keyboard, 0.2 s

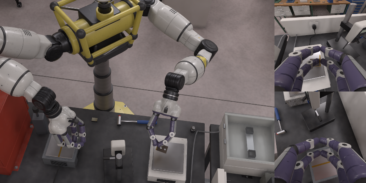R -256 1614 933, 38 91 -15, -36 0 -93, 0, tips 29 -14 232, 29 8 232, -29 11 232, -29 -11 232. L 172 1613 940, -24 62 -75, -95 0 30, 0, tips 29 11 234, 29 -11 234, -29 -14 234, -29 12 234. Camera 1792, 3 78 62, 100 -4 0

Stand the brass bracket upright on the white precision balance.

R> thumb 0 5 -2 index 0 -8 -4 middle 0 -8 -4 ring 0 8 -4 L> d23 f14 s9 q3
